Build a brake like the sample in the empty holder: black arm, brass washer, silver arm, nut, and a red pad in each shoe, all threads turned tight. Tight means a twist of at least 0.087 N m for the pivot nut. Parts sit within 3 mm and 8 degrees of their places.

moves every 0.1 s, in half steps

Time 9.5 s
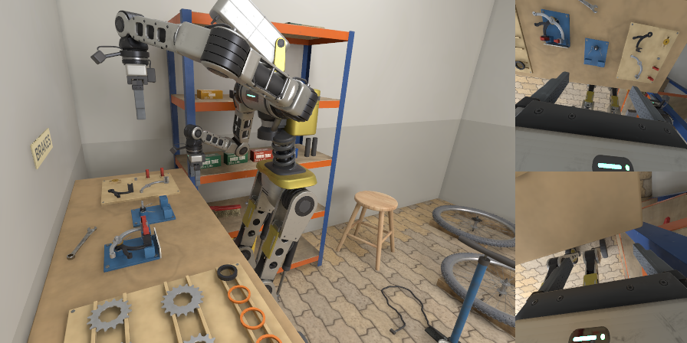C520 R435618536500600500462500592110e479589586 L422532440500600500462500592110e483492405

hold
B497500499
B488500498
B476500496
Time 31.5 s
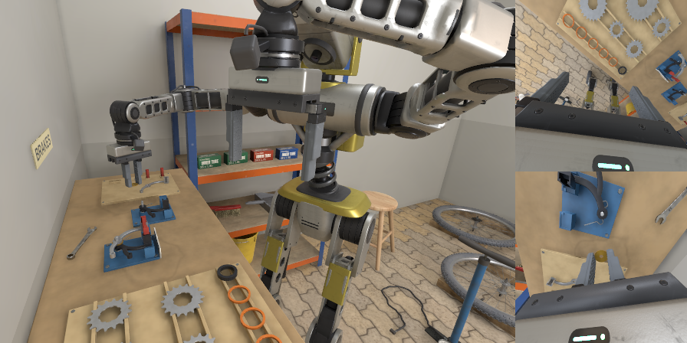C520 R411585441499600500443500418022e435530510 L506532340500600500419500558110e576492343

R557522433500502498500
R536530458500502498500
R516530482
R504520497
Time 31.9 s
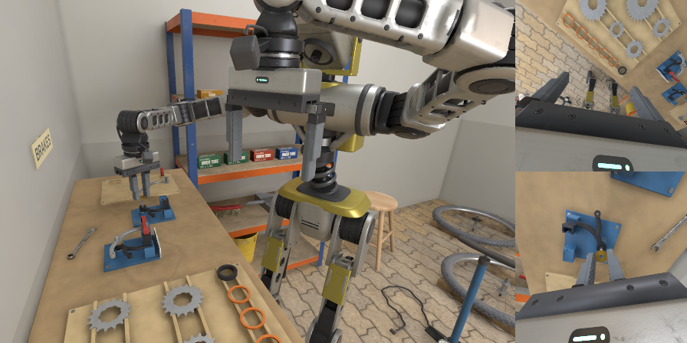C520 R420591432500600500441500419022e433539502 L506532340500600500419500558110e576492343

hold
R500502500
hold
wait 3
R500504500
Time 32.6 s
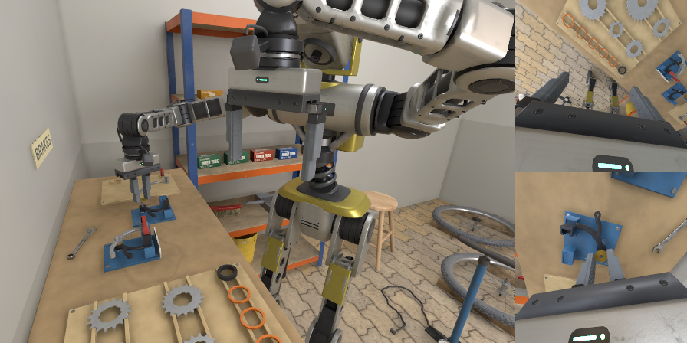C520 R420592432500600500441500419022e433539502 L506532340500600500419500558110e576492343

R500514500
R500522500
R500522500
R500520500
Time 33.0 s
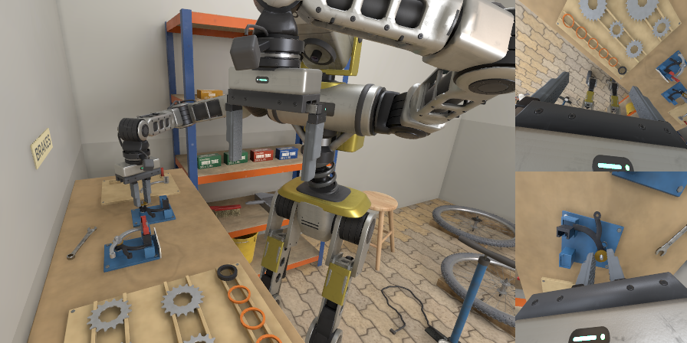C520 R420596432500600500441500419022e434540502 L506532340500600500419500558110e576492343

hold
R500504500
hold
hold
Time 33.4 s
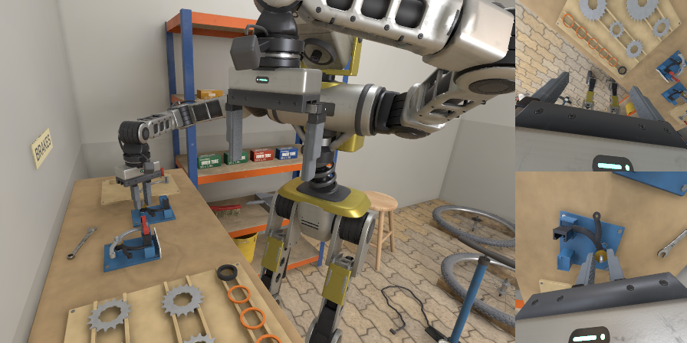C520 R420597432500600500441500419022e434541502 L506532340500600500419500558110e576492343

hold
R500500500500500500508
hold
hold
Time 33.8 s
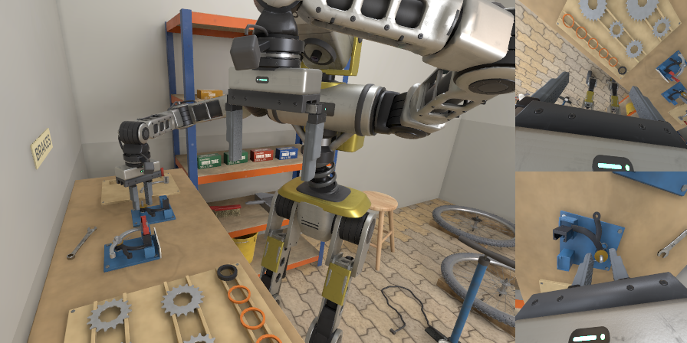C520 R420597432500600500441500419030e434541502 L506532340500600500419500558110e576492343

hold
R500494500
R500478500
R497464510500506500500
R487460535500524500500
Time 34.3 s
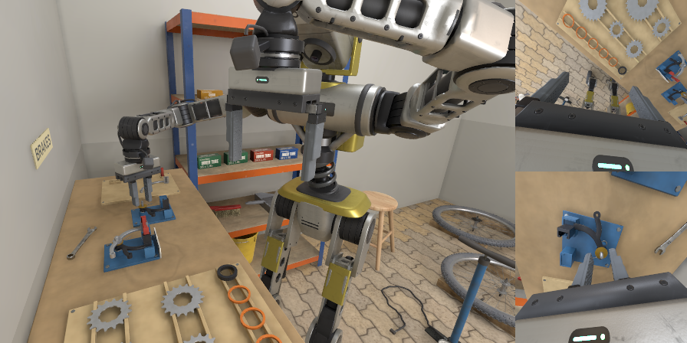C520 R420593432500600500440500420030e434539503 L506532340500600500419500558110e576492343

R480464564500542500503
R470476591500558500500
R466490608500568500500
R463500614500572500500
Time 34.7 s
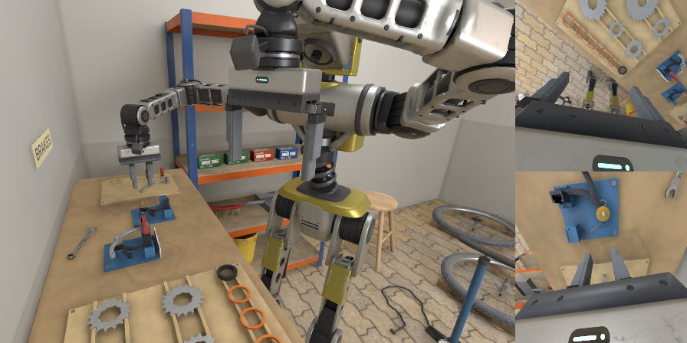C520 R414588450500600500414500450033e438517516 L506532340500600500419500558110e576492343

R463506614500574500500
R461512614500572500500
R464518606500568500500
R470526589500556500500
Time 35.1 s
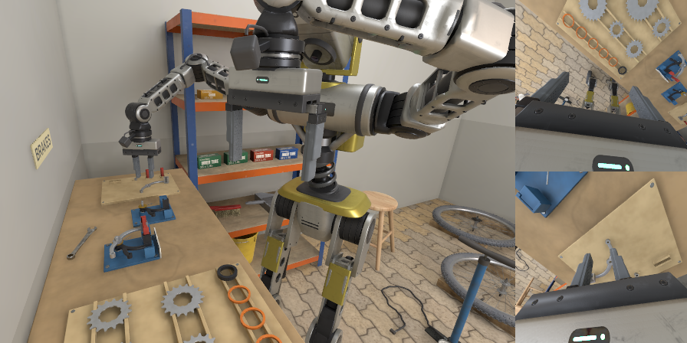C520 R406591474500600500400500501033e446498521 L506532340500600500419500558110e576492343

R479532568502542500500
R487532541502526500500
R493528519500512500500
R499516506
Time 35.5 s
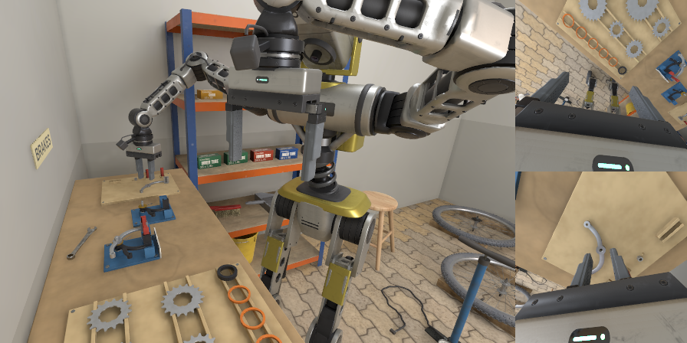C520 R403597484500600500403500523033e446498522 L506532340500600500419500558110e576492343

hold
hold
hold
R500512498
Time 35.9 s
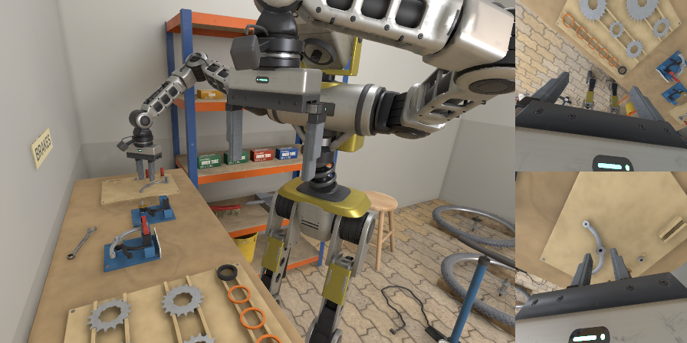C520 R403598484500600500403500522033e446498522 L506532340500600500419500558110e576492343

R502524498
R502530500
R500526500
R500516500
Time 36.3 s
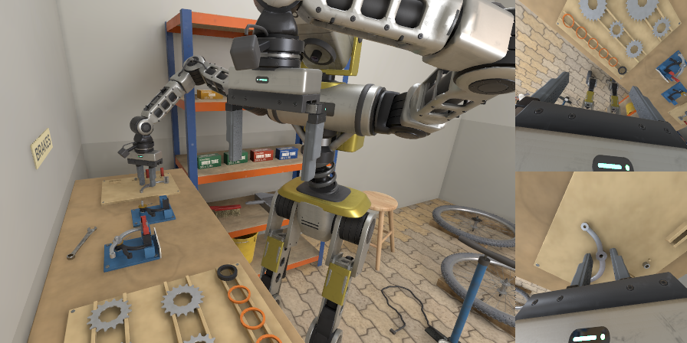C520 R403603484500600500403500522033e444501521 L506532340500600500419500558110e576492343

hold
hold
R500498500500500500467
hold
hold
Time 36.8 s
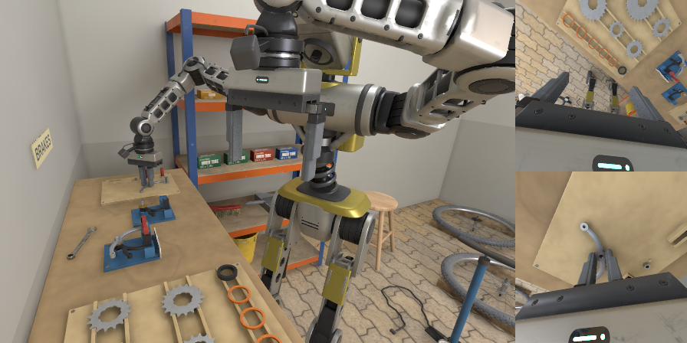C520 R403603484500600500403500522018e444502521 L506532340500600500419500558110e576492343

hold
R500500500
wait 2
R501478494
R506456485500498500500
R517444448500492500500
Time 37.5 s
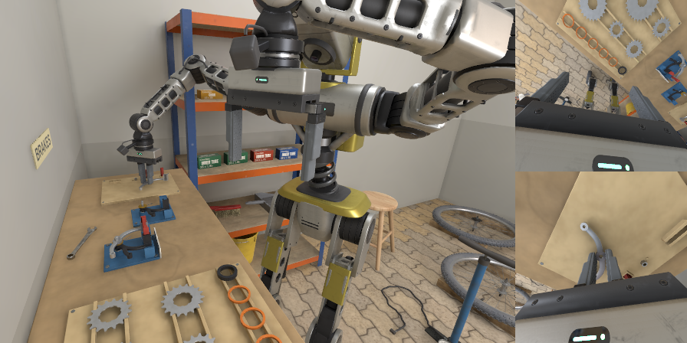C520 R403599483500600500402500522017e445499521 L506532340500600500419500558110e576492343

R530444409500484500500
R535454386502480500500
R538466378500480498500
R541476374500478498500
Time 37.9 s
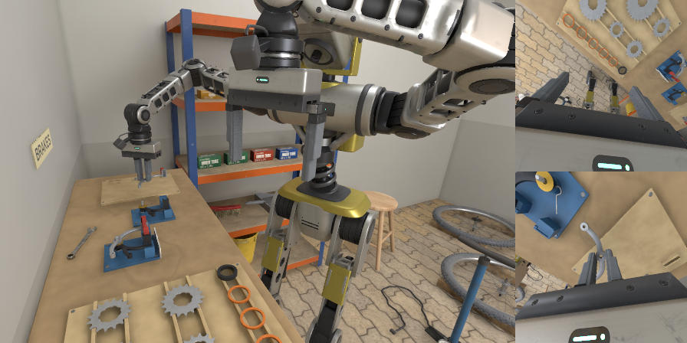C520 R411589460500600501400500509017e442506519 L506532340500600500419500558110e576492343

R540482376500478500500
R537494386500482500500e466658435
R529506401498484500500
R521522432500488500500
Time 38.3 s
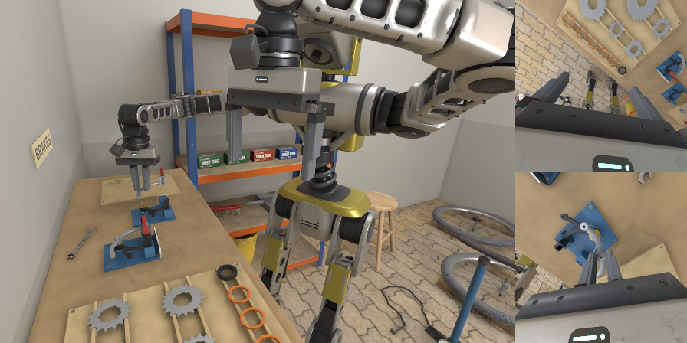C520 R418587436500600500400500495017e434536506 L506532340500600500419500558110e576492343

R512532467500494500500
R503522490
hold
hold
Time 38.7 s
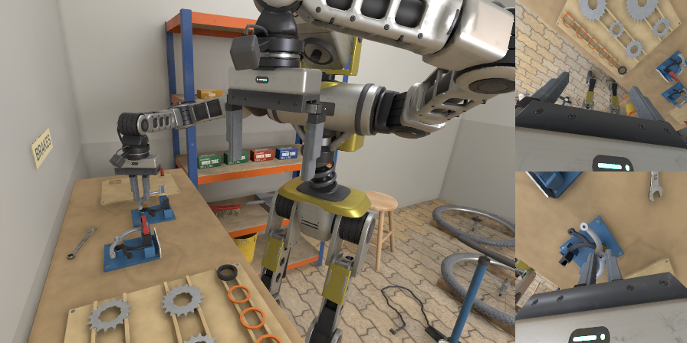C520 R420592432500600500400500492017e434541502 L506532340500600500419500558110e576492343

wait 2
R500500500
R500504498
R500512498
R500520500
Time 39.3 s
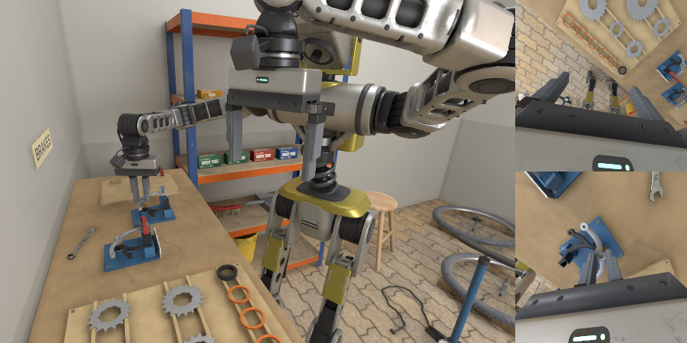C520 R420593432500600500400500492017e434542502 L506532340500600500419500558110e576492343

R500522500
R500518500
R500510500
hold
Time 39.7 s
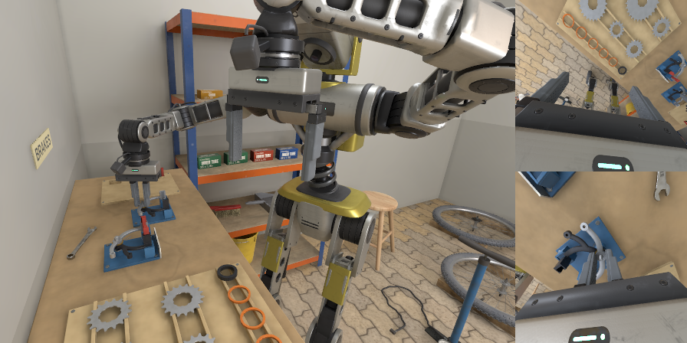C520 R420596432500600500400500492017e434543502 L506532340500600500419500558110e576492343

hold
R500500500500500500510
hold
hold
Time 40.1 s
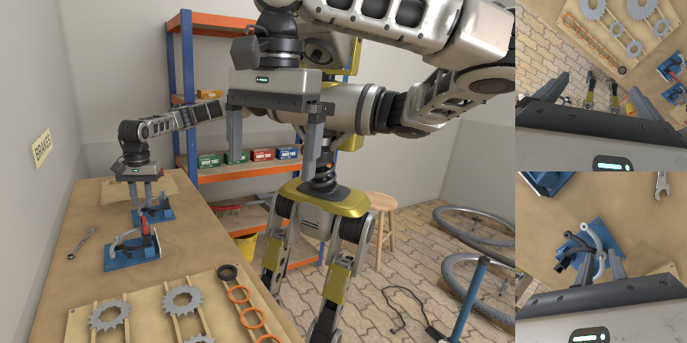C520 R420596432500600500400500492027e434543502 L506532340500600500419500558110e576492343

hold
R500496500
R500482502
R497464508500502500500
R483456538500510500500
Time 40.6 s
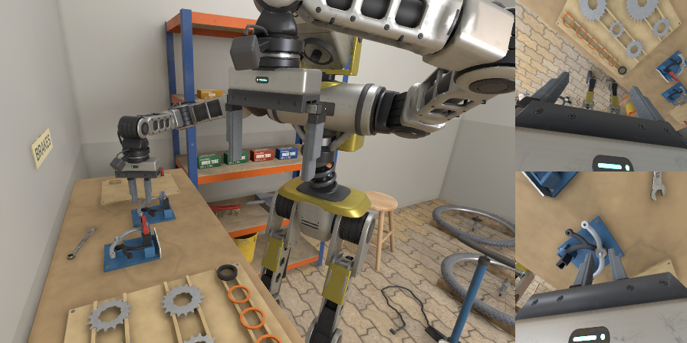C520 R419593432500600500400500493027e434541503 L506532340500600500419500558110e576492343

R465458570500520500495
R453474595500528500500
R448490606500530500500
R445498612500532500500
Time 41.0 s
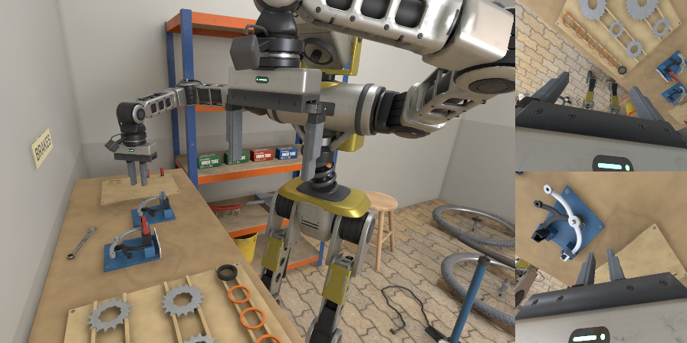C520 R410587451500600500401500511022e438518516 L506532340500600500419500558110e576492343

R443502612500532500500e533396525
R443504614500532500500
R443506614500532500500
R443510614500532500500
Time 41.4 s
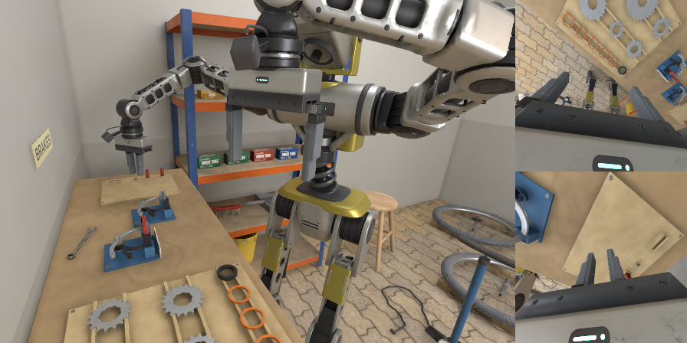C520 R398588475500600500406500534022e444500520 L506532340500600500419500558110e576492343

R448516608500532500500
R453524597502528500500
R461532580502522502500
R477536549502514500500
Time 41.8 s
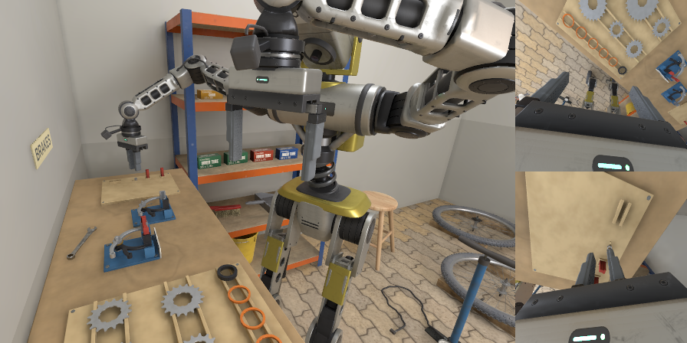C520 R388593496500600500415500553022e445501521 L506532340500600500419500558110e576492343

R489532525
R497520508500502500500
hold
R500500500
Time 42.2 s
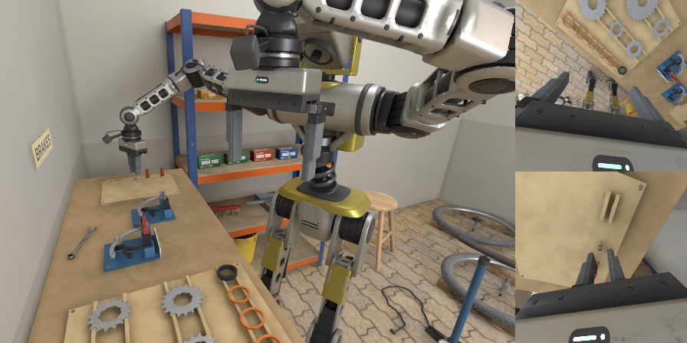C520 R387597499500600500417500556022e444504521 L506532340500600500419500558110e576492343

hold
hold
R500514498
R500526498
R500530498
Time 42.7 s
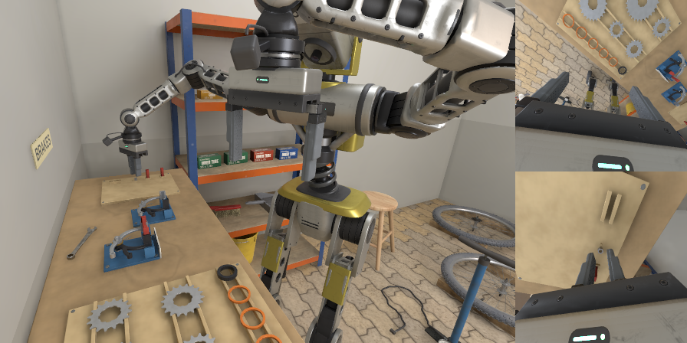C520 R387600499500600500417500555022e443505521 L506532340500600500419500558110e576492343

R500526500
hold
R500504500
hold
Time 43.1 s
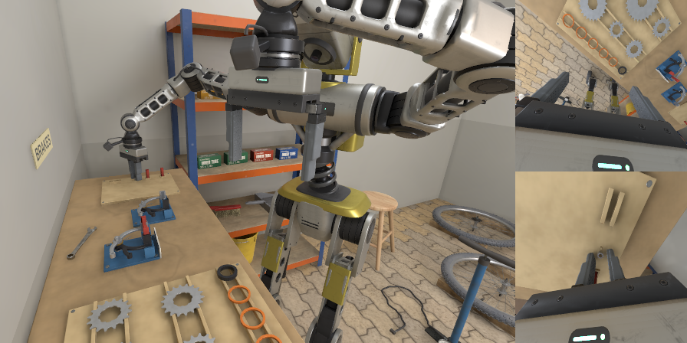C520 R387603499500600500417500555022e442507520 L506532340500600500419500558110e576492343

R500500500500500500478
hold
hold
hold
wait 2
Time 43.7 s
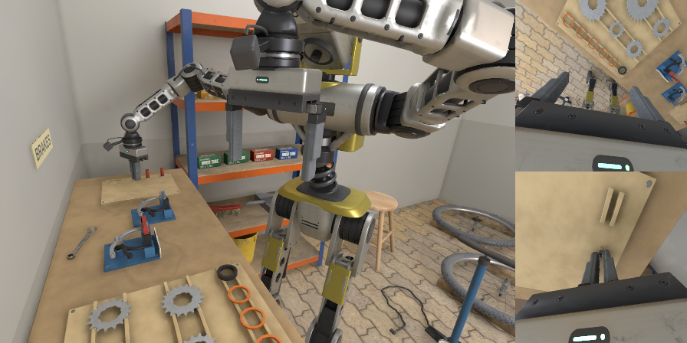C520 R387603499500600500417500555009e442507520 L506532340500600500419500558110e576492343

R500480498500498500500
R503460492500490500500
R512448473500464500500
R522452454500438500500
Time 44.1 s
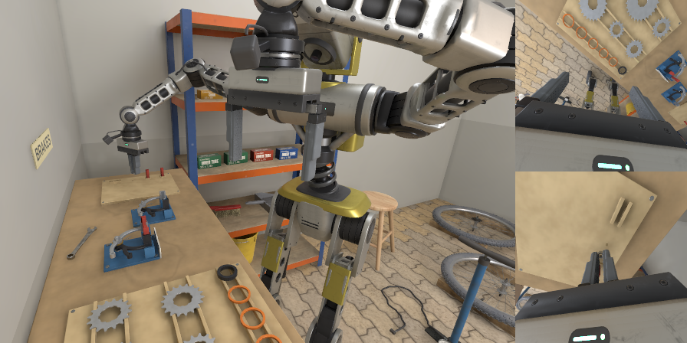C520 R388595495500600500408500539009e444503521 L506532340500600500419500558110e576492343

R528466443500420500500
R530480439500410500500
R530488437500408500500
R531490435500408500500
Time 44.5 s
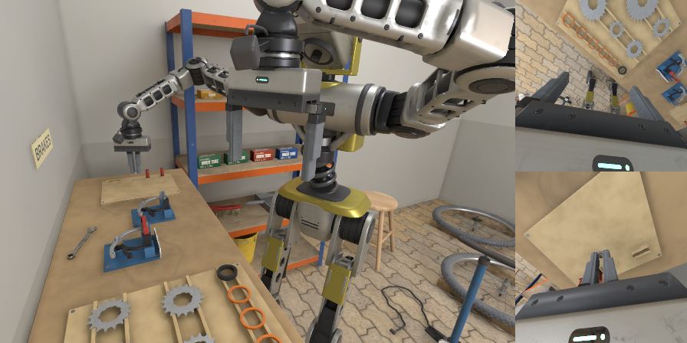C520 R395590482500600500403500475009e445502522 L506532340500600500419500558110e576492343

R533492436500408500500
R533492436500408500500
R531490435500408500500
R531490435500408500500
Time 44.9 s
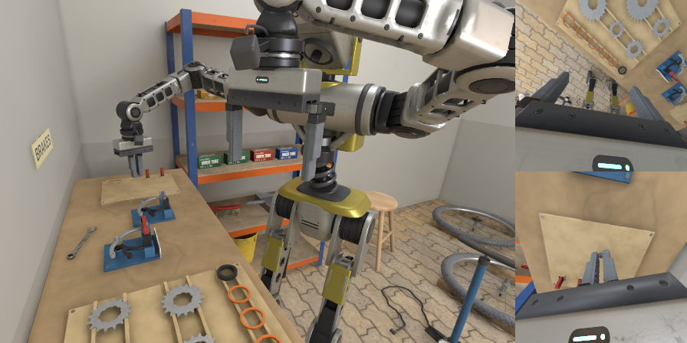C520 R401588468500600500441500419009e443506521 L506532340500600500419500558110e576492343

R531492435500408500500
R531492435500408500500
R530492437500408500500
R530492437500408500500
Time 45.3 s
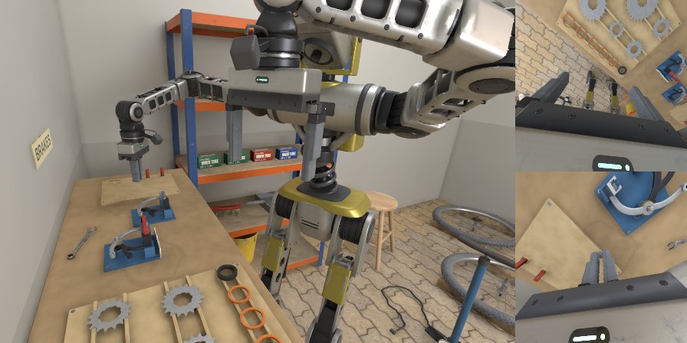C520 R408587454500600500506500400009e439514518 L506532340500600500419500558110e576492343

R531490435500408500500
R531490435500408500500
R531494435500408498500
R530498437500410498500
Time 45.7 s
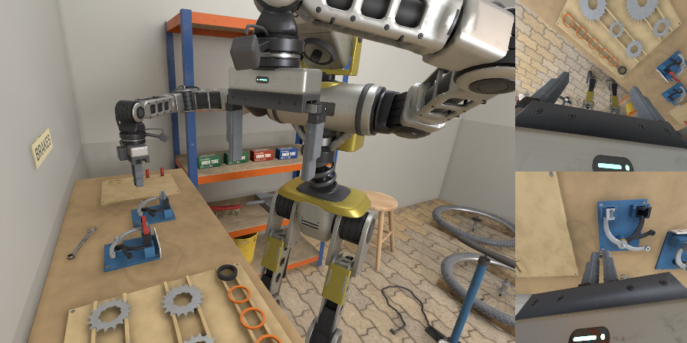C520 R415585440500600500568500427009e435528511 L506532340500600500419500558110e576492343

R528510443500416500500
R525522451498426500500
R517530466498452500500
R508530483500476500500
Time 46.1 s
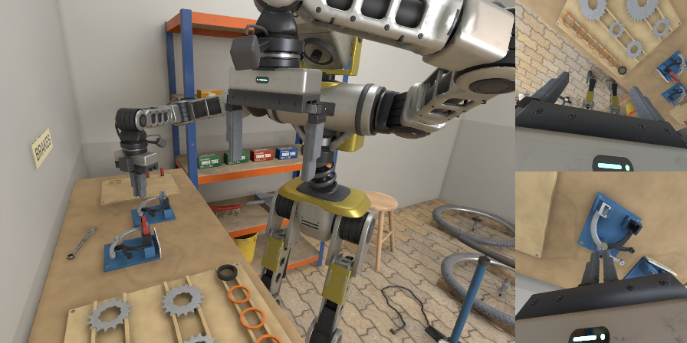C520 R419589431500600500593500464009e433538502 L506532340500600500419500558110e576492343

R505520495
R500508500500498500500
R500500500
hold
hold
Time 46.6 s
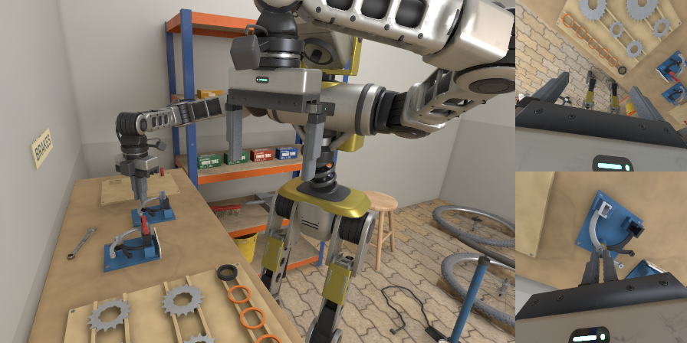C520 R419591431500600500594500466009e433539502 L506532340500600500419500558110e576492343

R500500500
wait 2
R500502500
R500504502
R500510500
R500512500
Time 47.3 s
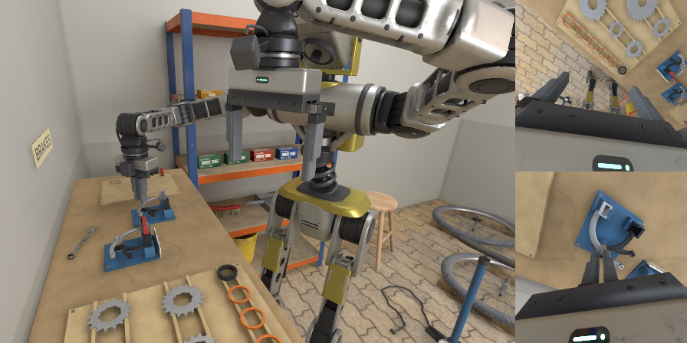C520 R419592431500600500594500466009e433539502 L506532340500600500419500558110e576492343

R500512500
R500508500
R500504500
hold
hold
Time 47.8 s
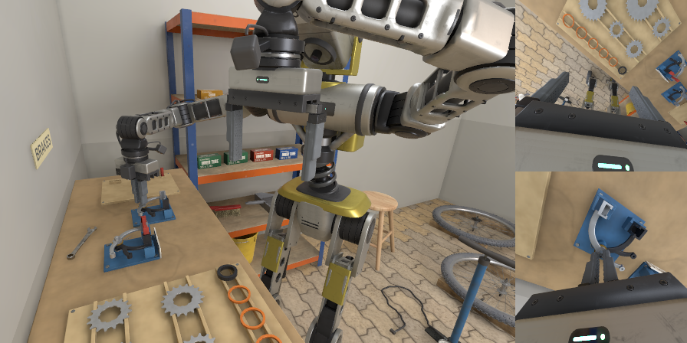C520 R419594431500600500594500466009e433540502 L506532340500600500419500558110e576492343

R500504502500528500500
R498504502500558500500
R498504502500584500500
R498504502500602500500
